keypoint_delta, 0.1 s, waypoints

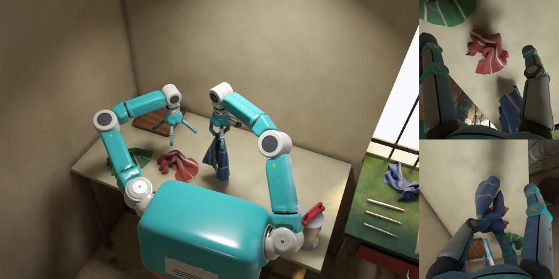R 45 1124 1148, 1 100 0, -100 1 -7, 0, tips 0 -1 122, 75 0 122, 0 11 121, -75 0 122. L -158 1231 1274, 0 100 -1, 12 1 99, 126, tips 0 73 123, 94 0 111, 0 -73 123, -96 0 108. Base. Camera 1460, 0 71 71, 100 0 0

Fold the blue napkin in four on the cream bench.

R521540501498500498498500498t500520484i500500500m500472480r500500500 L500500501t500500499i502500498m500500500r501500501 B500500501
